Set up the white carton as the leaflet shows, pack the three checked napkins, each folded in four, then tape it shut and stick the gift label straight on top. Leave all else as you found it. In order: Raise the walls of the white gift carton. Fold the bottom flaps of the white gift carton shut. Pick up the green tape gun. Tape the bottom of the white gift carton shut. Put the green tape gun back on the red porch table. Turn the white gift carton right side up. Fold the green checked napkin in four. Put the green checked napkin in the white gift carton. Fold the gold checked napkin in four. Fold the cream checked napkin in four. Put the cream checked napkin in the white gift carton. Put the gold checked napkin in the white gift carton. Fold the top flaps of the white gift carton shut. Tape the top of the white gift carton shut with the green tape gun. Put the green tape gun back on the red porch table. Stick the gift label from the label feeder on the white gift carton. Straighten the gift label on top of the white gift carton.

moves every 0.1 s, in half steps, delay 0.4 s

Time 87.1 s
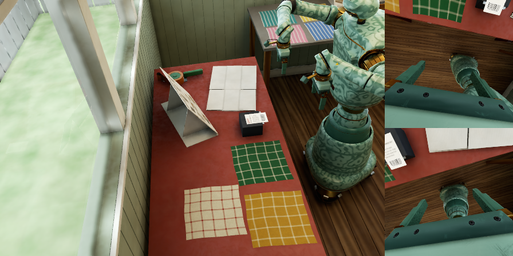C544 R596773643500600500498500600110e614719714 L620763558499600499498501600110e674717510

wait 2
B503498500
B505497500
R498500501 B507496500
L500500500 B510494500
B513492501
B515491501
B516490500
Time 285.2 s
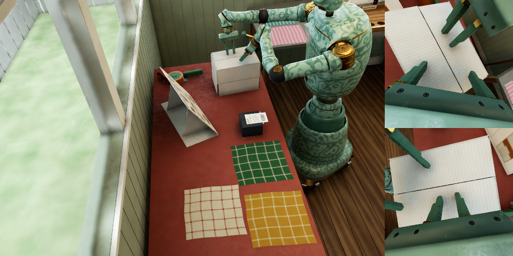C544 R532784704508591460402500481029e587755761 L551781697455581537551489586100e584756607

L501514502494500500500
L503512503498500499500
hold
hold
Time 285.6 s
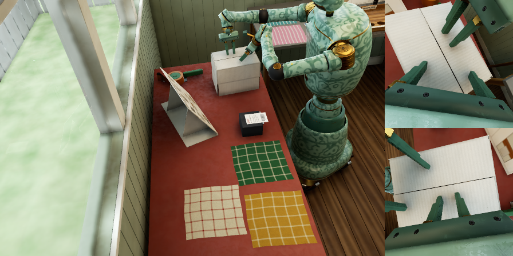C544 R532784704508591460402500481029e587756761 L551782697451581531549497587100e583754610

R499494502
R499486504
R499480504
R499480504 L501512502
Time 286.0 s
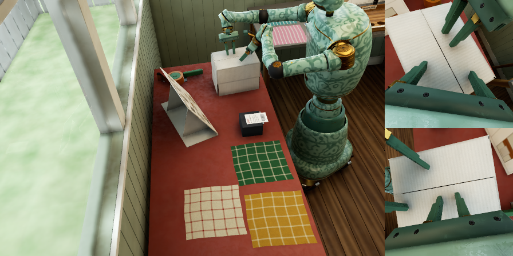C544 R532784704508591460402500481029e587756761 L550783697449581528549501587100e583753611

R499480504
R496482505500502500503
R490484512498512499500
R486488521498524501500
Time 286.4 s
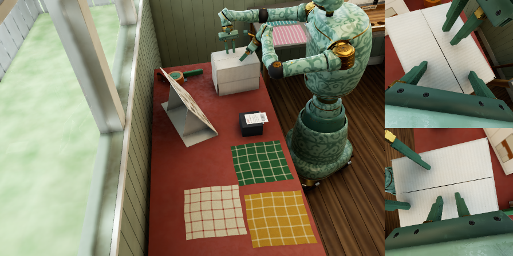C544 R532782704508591460402500481029e587754761 L550783697449581528549501587100e583753611

R483488524498528501500
R483488524498528501503
R483488524498528501500
R483490524498530501500
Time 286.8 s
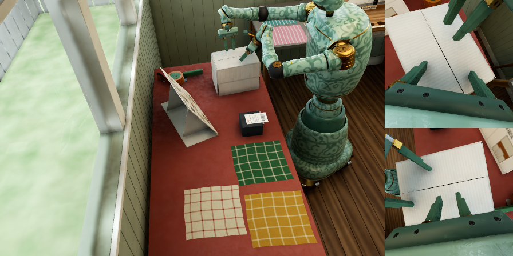C544 R531778705506591459401500485032e587752762 L550783697449581528549501587100e583753611

R483490524498530501500
R485488525498528501504
R484488527497528503500
R482490526497528503500
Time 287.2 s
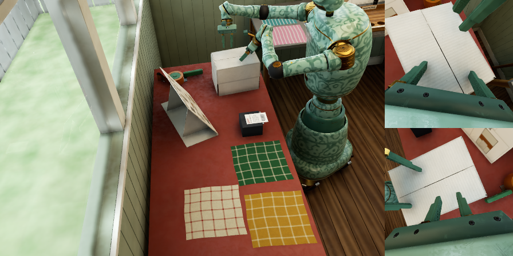C544 R528775711496590457400499507035e589751767 L550783697449581528549501587100e583753611

R481496522498530501500
R481500517498532501503
R481504515498532501500
R481504515497532503500
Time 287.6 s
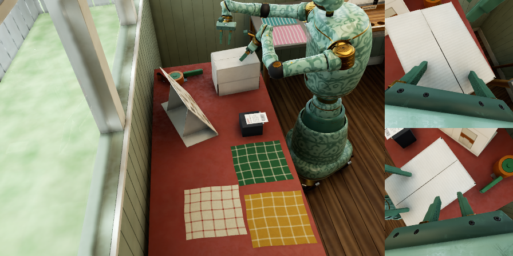C544 R524773716485589458404497529039e592750771 L550783697449581528549501587100e583753611

R481504517497534503500
R482502518498534501500
R482502518496532501500
R481502517495532503504
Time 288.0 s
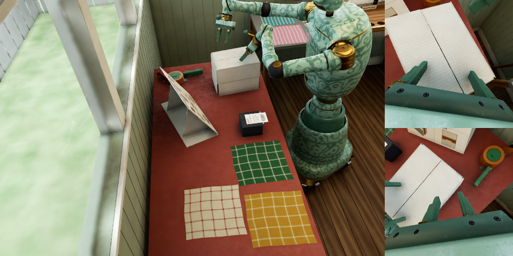C544 R520772721474588461414497551042e593751774 L550783697449581528549501587100e583753611

R482504518497534503500
R482504518498534501500
R482504518498532501500
R482504518498532501500
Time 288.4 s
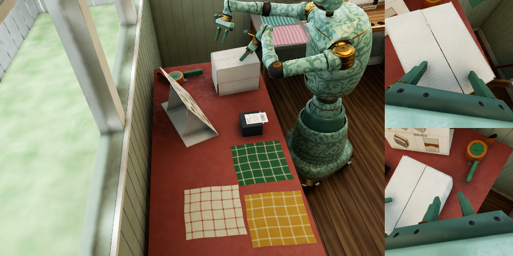C544 R516773725463587467430497572042e595751776 L550783697449581528549501587100e583753611

R482502520497532503500
R482502518497534503503
R484504518498534501500
R485502517498530501500
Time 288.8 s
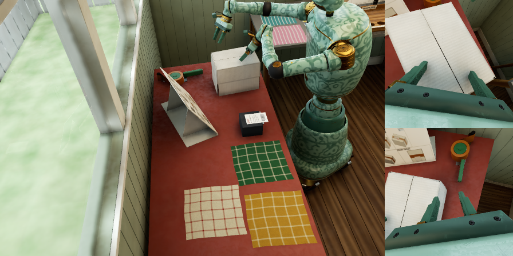C544 R512774728454585476451498587046e595751776 L550783697449581528549501587100e583753611

R490500512499518502500
hold
hold
R500502500500500500500
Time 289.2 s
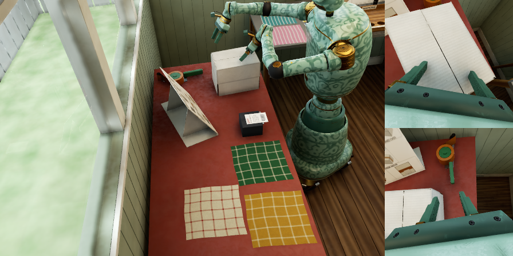C544 R508775733448584487475500597049e595751776 L550783697449581528549501587100e583753611

hold
hold
hold
L504512501
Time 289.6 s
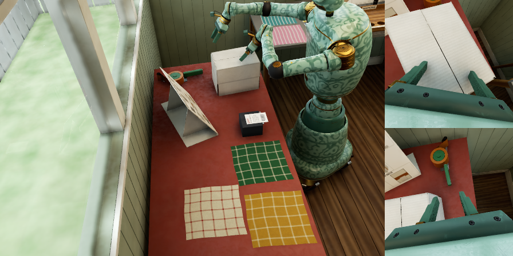C544 R507775734446584491483500599049e595751775 L550783697449581528549501587100e583753611

L506512502 B501500500
L510512501 B503500500
L514512502 B505500500
L516512502 B506500500
L518512503 B507500500
L522512502 B509500500
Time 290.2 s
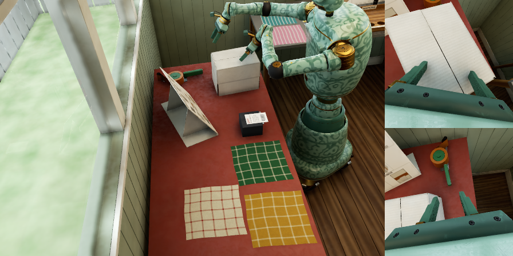C544 R506775734446584491483500599049e595751775 L550783697448581528549501587100e583753611

L524512503 B511500500
L526512503 B512500500
L529512502 B512500500
L530512502 B513500500
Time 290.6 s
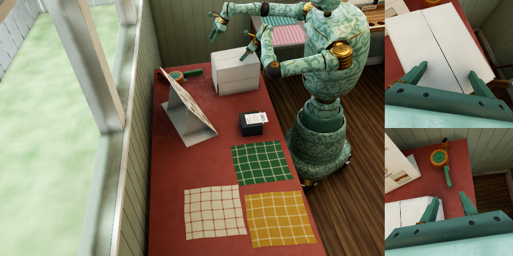C544 R503775734446584491483500599049e592751775 L551783697448581528549501587100e580753611

L532512503 B514500500
L534512503 B515500500
L534512503 B516500500
L535512502 B516500500
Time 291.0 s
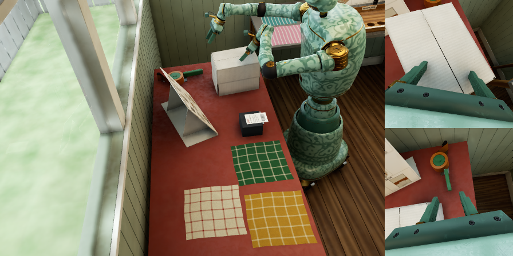C544 R498775734446584491483500599049e587751775 L551783697448581528548501588100e575752611

L535514502499502496500 B516500500
L535514502 B516500500
L534512503 B516500500
L534512503e502510507 B516500500
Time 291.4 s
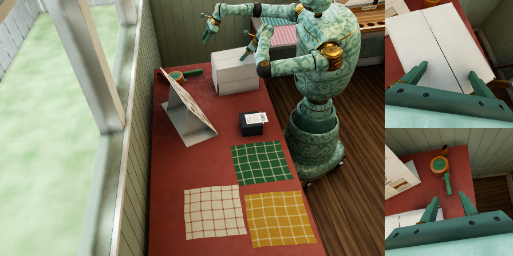C544 R491775734446584491483500599049e580751775 L551783697448581528548501588100e568751612

L532514503 B516500500
L530514502 B515500500
L529514500 B514500499
L527514501 B513500499
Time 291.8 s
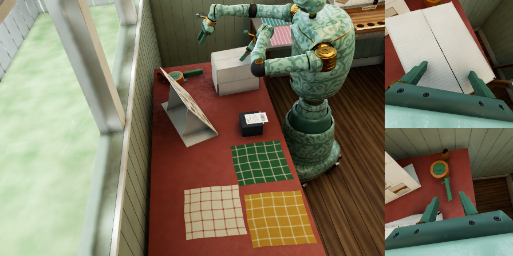C544 R484775733446584491483500599049e573751775 L551783698448581528548501588100e561749613

L527514501 B513500500
L525514501 B511500500
L520514502 B510500500
L518514501 B509500500
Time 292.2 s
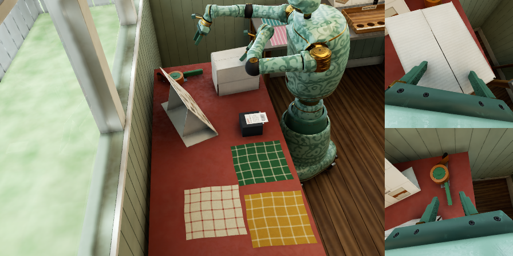C544 R478775733446584491483500599049e567751775 L551783698448581528548501588100e554747615

L514514502 B508500500
L512514501 B506500500
L508514500 B504500500
B503500500
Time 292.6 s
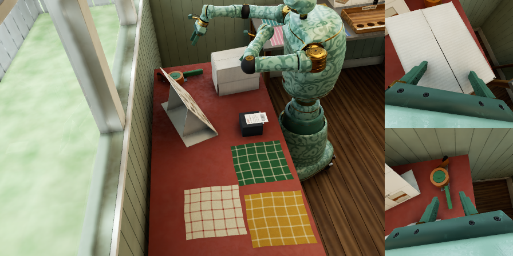C544 R473775733446584491483500599049e561751775 L551783698448581528548501588100e549745617

L502514501
hold
hold
R495530495 L500500500500500500500
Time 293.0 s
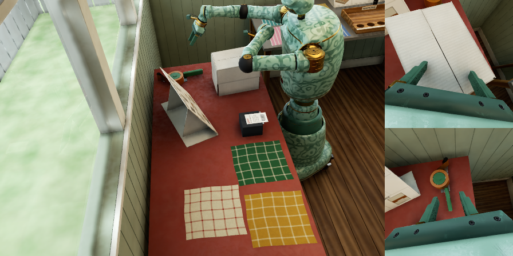C544 R471775733446584491483500599049e559751775 L551783698449581528548500588100e547744618

R491560489500500500503
R489568487
R491566487
R491568487
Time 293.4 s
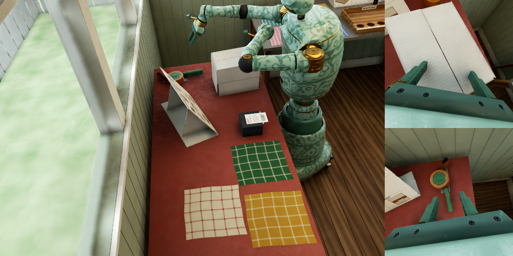C544 R470775733446584491483500599049e558751775 L551783698449581528548501588100e546744618

R491566487
R491568487
R491566487500500500503
R491566487
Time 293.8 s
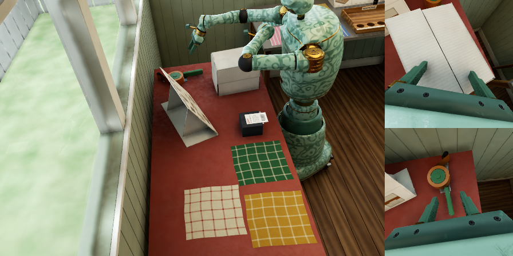C544 R468791730446584491483500599052e558757772 L551782698448581527548501588100e546742618

R491562489
R496538493
hold
hold
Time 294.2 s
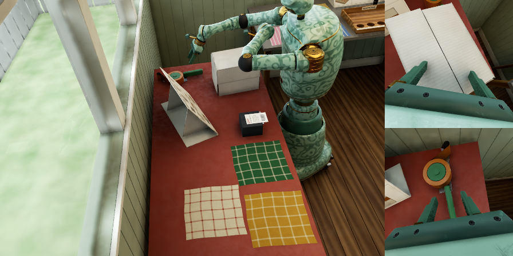C544 R466806727447584491483500599055e558764769 L551782698448581528548501588100e546742618

hold
R494518498500498500497
R487538496500498500494
R485544494
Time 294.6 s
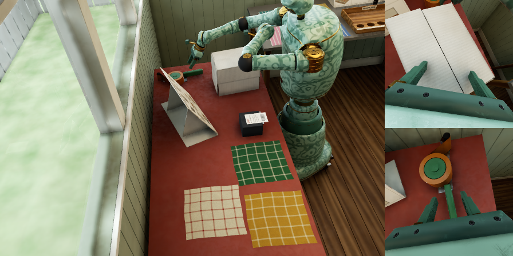C544 R465813726447584491483500599055e558768766 L551782698448581528548501588100e546743618

R487542494499500502496
R487542496
R488540497
R492524498
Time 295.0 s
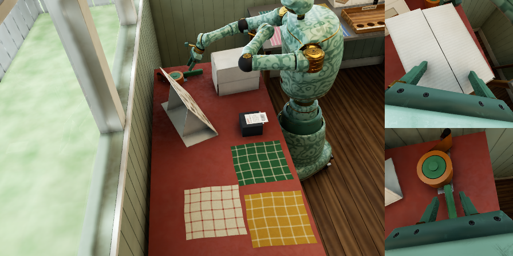C544 R463818725447584490482500598049e557769764 L551782698448581528548501588100e546743618

hold
hold
R502498501
hold
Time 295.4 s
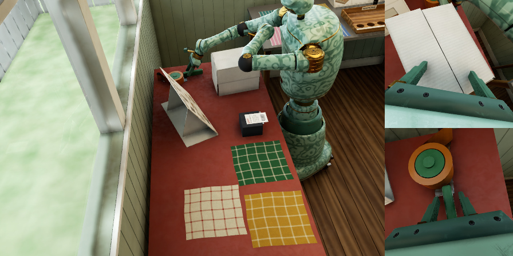C544 R461827724446584490482500598045e556773759 L551782698448581528548501588100e546743618

R500500500
R498504499
R496508499
R496510499502502501500
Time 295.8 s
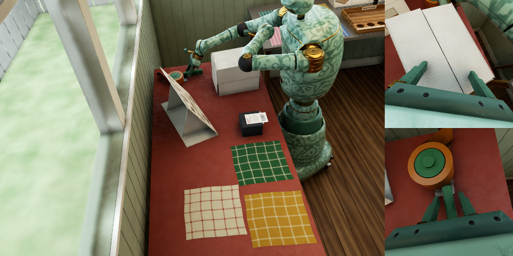C544 R460827724446584490482500598045e556773758 L551782698448581528548501588100e546743618

R494510498
R494510498
R496508501
R496508499
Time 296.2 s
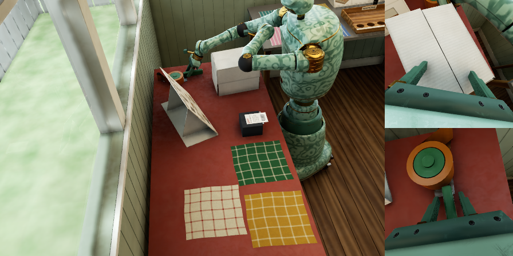C544 R460829724446584490482500598045e556773757 L551782698448581528548501588100e546743618

R496510499
R494510498
R496508499501500498500
R498504499
